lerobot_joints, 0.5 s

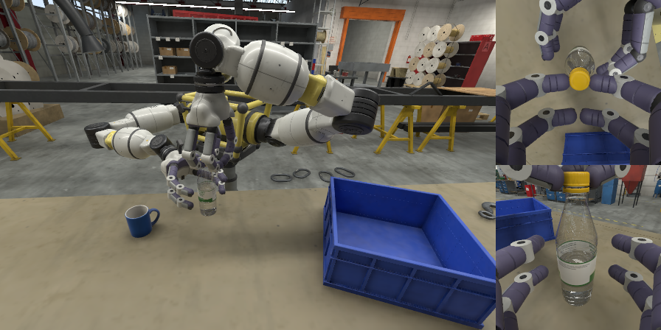R joints 86 14 -86 113 29 -28 148, 579 343 189, 25 95 -18, 97 -26 0, 110, tips 29 -68 235, 29 68 234, -29 68 234, -29 -68 235. L joints -50 129 84 104 -60 107 -113, 574 380 294, 0 0 -100, -98 -20 0, 25, tips 30 27 212, 29 -24 212, -29 -14 208, -29 15 208. Torso joints 438. Camera 1066 813 631, -76 -47 -45, -54 84 3
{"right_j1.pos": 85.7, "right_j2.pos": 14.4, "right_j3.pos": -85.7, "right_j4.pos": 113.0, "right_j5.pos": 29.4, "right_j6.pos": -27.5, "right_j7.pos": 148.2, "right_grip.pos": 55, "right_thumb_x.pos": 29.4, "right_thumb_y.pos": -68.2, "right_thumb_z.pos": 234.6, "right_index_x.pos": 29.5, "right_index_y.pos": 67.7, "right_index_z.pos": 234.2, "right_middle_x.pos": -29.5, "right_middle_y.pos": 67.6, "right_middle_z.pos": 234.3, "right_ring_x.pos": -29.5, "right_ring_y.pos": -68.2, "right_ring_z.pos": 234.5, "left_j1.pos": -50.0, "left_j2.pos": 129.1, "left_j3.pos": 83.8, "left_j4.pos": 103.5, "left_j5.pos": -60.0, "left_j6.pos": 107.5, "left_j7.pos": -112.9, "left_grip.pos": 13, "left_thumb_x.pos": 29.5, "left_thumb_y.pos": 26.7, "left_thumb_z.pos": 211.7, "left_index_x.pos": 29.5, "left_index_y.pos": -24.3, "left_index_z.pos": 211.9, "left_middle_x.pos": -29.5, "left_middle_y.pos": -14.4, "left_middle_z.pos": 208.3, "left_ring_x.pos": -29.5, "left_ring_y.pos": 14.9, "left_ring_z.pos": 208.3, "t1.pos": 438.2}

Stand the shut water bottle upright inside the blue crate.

{"right_j1.pos": 86.5, "right_j2.pos": 21.1, "right_j3.pos": -85.2, "right_j4.pos": 119.9, "right_j5.pos": 30.7, "right_j6.pos": -27.8, "right_j7.pos": 148.3, "right_grip.pos": 55, "right_thumb_x.pos": 29.4, "right_thumb_y.pos": -68.7, "right_thumb_z.pos": 234.5, "right_index_x.pos": 29.5, "right_index_y.pos": 67.8, "right_index_z.pos": 234.3, "right_middle_x.pos": -29.5, "right_middle_y.pos": 68.5, "right_middle_z.pos": 234.3, "right_ring_x.pos": -29.5, "right_ring_y.pos": -68.8, "right_ring_z.pos": 234.0, "left_j1.pos": -44.1, "left_j2.pos": 128.4, "left_j3.pos": 78.4, "left_j4.pos": 102.7, "left_j5.pos": -57.4, "left_j6.pos": 107.2, "left_j7.pos": -113.6, "left_grip.pos": 5, "left_thumb_x.pos": 29.5, "left_thumb_y.pos": 21.5, "left_thumb_z.pos": 209.2, "left_index_x.pos": 29.5, "left_index_y.pos": -14.3, "left_index_z.pos": 208.0, "left_middle_x.pos": -29.5, "left_middle_y.pos": -13.4, "left_middle_z.pos": 207.3, "left_ring_x.pos": -29.5, "left_ring_y.pos": 13.0, "left_ring_z.pos": 207.7, "t1.pos": 437.8}
